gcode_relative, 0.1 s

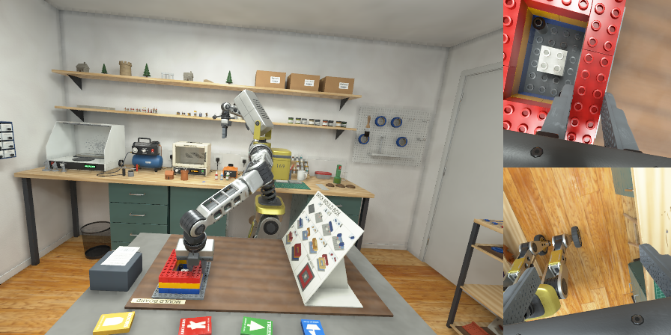R 296 -359 1282, 0 0 -100, 0 -100 0, 110. L 259 631 893, 0 -35 -94, -100 -4 2, 30. Base. Camera 118 1319 1379, -2 -98 -18, -100 1 7

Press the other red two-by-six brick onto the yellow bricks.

T2 G91 G1 X0.0 Y0.0 Z1.0 A-0.3 B-0.4 C0.0 S40.4
